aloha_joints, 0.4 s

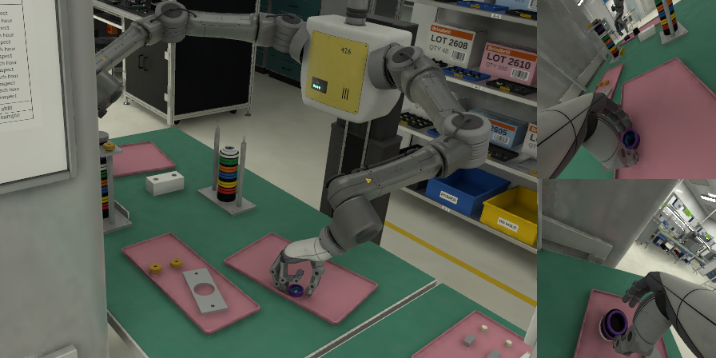R joints 82 56 -104 57 -105 47 -110, 788 -428 70, -1 0 -100, 80 -60 0, 59, tips 13 13 134, 26 89 135, 7 89 135, -11 43 71. L joints 55 66 -66 78 116 -49 -55, 680 390 22, 0 0 -100, -46 89 0, 39, tips 14 -23 134, 26 -79 135, 7 -79 135, -11 -44 71. Torso joints 712. Base. Camera 1483 1000 755, -67 -61 -43, -70 71 9
[0.963, 1.149, -1.149, 1.365, 2.016, -0.858, -0.958, 0.38, 0.014, -0.023, 0.134, 0.026, -0.079, 0.135, 0.007, -0.079, 0.135, -0.011, -0.044, 0.071, 1.435, 0.979, -1.810, 0.993, -1.835, 0.818, -1.922, 0.57, 0.013, 0.013, 0.134, 0.026, 0.089, 0.135, 0.007, 0.089, 0.135, -0.011, 0.043, 0.071, 0.712, 0.000, 0.000, 0.000]

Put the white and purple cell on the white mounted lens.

[0.963, 1.148, -1.149, 1.364, 2.016, -0.859, -0.959, 0.38, 0.014, -0.023, 0.134, 0.026, -0.079, 0.136, 0.007, -0.078, 0.135, -0.011, -0.043, 0.071, 1.423, 0.978, -1.807, 0.987, -1.835, 0.798, -1.927, 0.57, 0.013, 0.013, 0.134, 0.026, 0.089, 0.135, 0.007, 0.089, 0.135, -0.011, 0.043, 0.071, 0.712, 0.000, 0.000, 0.000]
